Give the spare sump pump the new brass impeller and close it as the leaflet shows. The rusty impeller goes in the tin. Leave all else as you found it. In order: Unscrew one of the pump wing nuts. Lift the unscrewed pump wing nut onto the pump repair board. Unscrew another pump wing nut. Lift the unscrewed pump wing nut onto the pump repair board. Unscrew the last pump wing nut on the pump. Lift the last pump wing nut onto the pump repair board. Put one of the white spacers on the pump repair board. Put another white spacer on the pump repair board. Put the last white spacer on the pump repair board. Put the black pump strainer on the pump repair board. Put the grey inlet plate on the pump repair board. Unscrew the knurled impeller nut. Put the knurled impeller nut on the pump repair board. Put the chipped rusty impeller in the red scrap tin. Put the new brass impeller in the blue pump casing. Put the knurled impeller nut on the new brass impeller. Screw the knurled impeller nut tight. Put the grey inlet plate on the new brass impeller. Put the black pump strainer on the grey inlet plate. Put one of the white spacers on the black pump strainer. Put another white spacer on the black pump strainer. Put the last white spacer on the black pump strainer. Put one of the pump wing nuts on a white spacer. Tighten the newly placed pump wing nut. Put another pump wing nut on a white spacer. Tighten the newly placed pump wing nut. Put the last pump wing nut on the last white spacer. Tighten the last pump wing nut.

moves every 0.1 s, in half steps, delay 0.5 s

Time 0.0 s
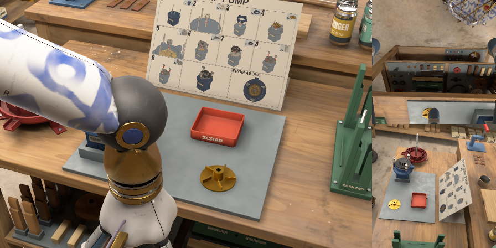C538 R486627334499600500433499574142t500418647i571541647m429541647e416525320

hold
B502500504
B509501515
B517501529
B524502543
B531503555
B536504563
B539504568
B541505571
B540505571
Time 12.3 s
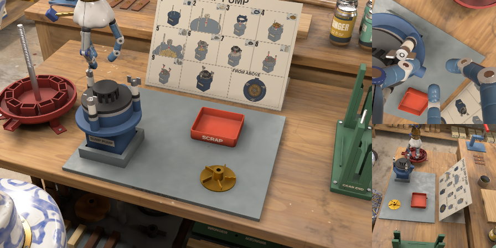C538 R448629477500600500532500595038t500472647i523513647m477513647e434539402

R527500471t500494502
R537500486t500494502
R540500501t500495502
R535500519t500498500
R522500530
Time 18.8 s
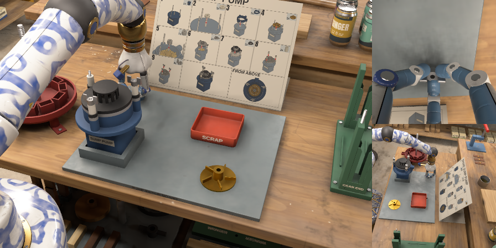C538 R467677506500600500440500580010t500486646i510505646m488507647e449583432

hold
hold
R497500501
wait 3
Rt500503498i496498498m506497497
Rt500499500i499500500m501500500
Ri501501500m499500500
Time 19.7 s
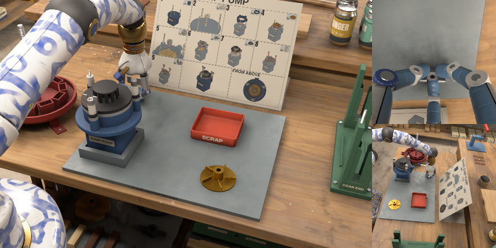C538 R467677506500600500440500580011t500485646i510505646m488507647e449584432

Rt500499500i501501500m499501500
Rt500498500i502502500m498501500
R500498500t500497500i502502500m498501500
R500496500t500490500i510507500m492505500
R500492500t500490500i510507500m491506499
R501472498t500494501m493505500
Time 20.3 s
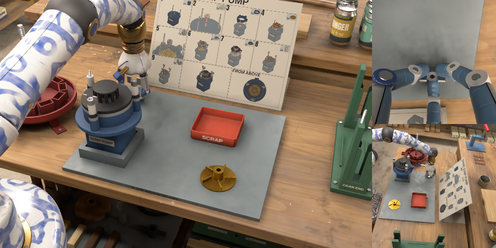C538 R467677506500600500440500580013t500484646i511505646m486507647e449584432

R501448498t500498500i504503501e506476489
R500424500500506500500m499501500
R500406500500514500500
R498398495500520500500
R497398489499526502500
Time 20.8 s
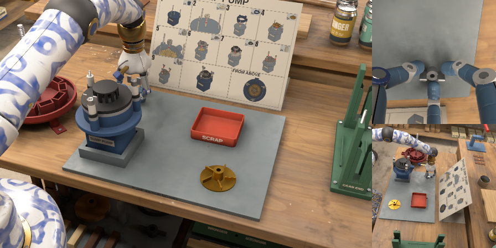C538 R467676506500600500440500580030t500475646i519511646m480511647e449584432

R495400479499530502500
R494402469500530500500
R489410453499530502500
R486422438497530501500
R481436424497530501500
